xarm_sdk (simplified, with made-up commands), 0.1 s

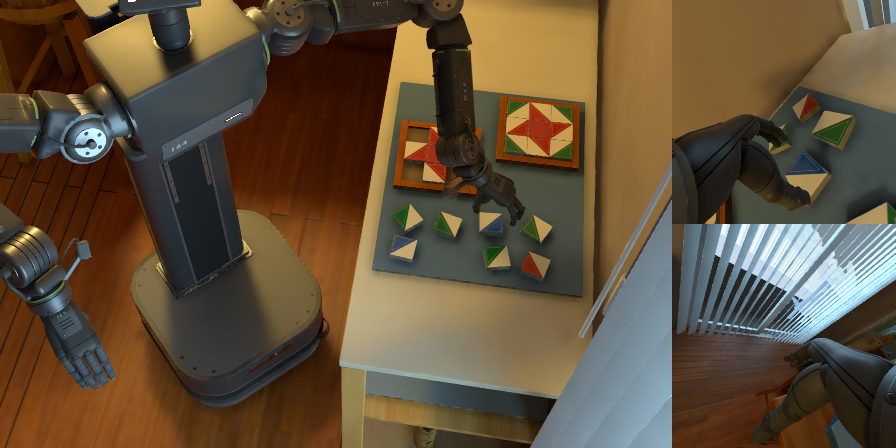R 422 -380 386, 0 0 -100, 100 0 0, 81, tips 13 -10 103, 18 89 104, 3 90 105, -11 90 102, -24 88 86. L 465 460 66, 3 3 -100, -82 -57 -4, 67, tips 13 0 104, 20 -79 105, 5 -79 106, -8 -34 55, -18 -33 50. Base. Camera 1101 -382 1677, -43 29 -85, 58 82 -1
right.set_servo_cartesian([422.2, -380.1, 386.4, -179.9, 0.0, 90.0])
right.set_gripper_position(850)
right.move_thumb(12.5, -10.3, 103.3)
right.move_index(17.8, 89.0, 104.3)
right.move_middle(3.3, 89.6, 105.3)
right.move_ring(-10.6, 89.9, 102.2)
right.move_little(-23.7, 87.8, 85.8)
left.set_servo_cartesian([464.9, 460.0, 65.7, -177.7, 0.5, -54.9])
left.set_gripper_position(702)
left.move_thumb(12.6, 0.4, 104.2)
left.move_index(20.1, -78.6, 105.4)
left.move_middle(5.2, -78.9, 105.6)
left.move_ring(-8.4, -33.8, 55.1)
left.move_little(-17.9, -32.6, 50.0)
base.move(0.0, 0.0, 0.0)

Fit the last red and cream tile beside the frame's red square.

right.set_servo_cartesian([422.2, -380.1, 386.2, -180.0, -0.1, 90.0])
left.set_servo_cartesian([540.9, 466.2, 62.2, -178.8, -0.2, -58.7])
left.set_gripper_position(697)
left.move_thumb(11.8, -0.2, 104.2)
left.move_index(20.0, -78.8, 105.4)
left.move_middle(5.1, -79.1, 105.6)
left.move_ring(-8.4, -34.1, 54.7)
left.move_little(-17.7, -32.8, 49.9)
